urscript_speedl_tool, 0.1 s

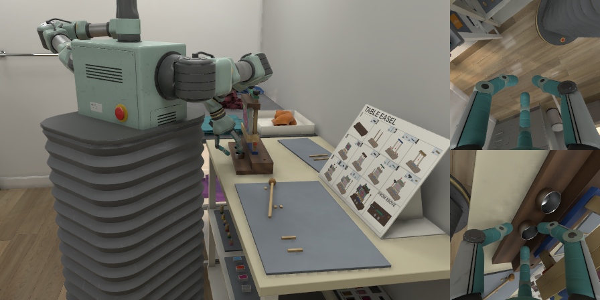R 49 514 1479, 44 90 4, 90 -44 7, 49, tips 0 -32 147, 28 16 147, -28 16 146. L -367 290 1517, 0 100 0, 16 0 -99, 29, tips 0 22 147, 19 -11 147, -20 -11 147. Base. Camera 571, 1 33 94, 100 -2 0

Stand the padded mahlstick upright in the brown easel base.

speedl(in_tool([0.000, -0.021, -0.047, -0.10, 0.00, 0.00]), a=5) # right
rq_move(167) # right
set_thumb([0.000, 0.000, 0.000]) # right
set_index([0.000, 0.000, 0.000]) # right
set_middle([0.000, 0.000, 0.000]) # right
speedl(in_tool([0.000, 0.000, 0.000, 0.00, 0.00, 0.00]), a=5) # left
rq_move(203) # left
set_thumb([0.000, 0.000, 0.000]) # left
set_index([0.000, 0.000, 0.000]) # left
set_middle([0.000, 0.000, 0.000]) # left
set_base([0.000, 0.000, 0.00])
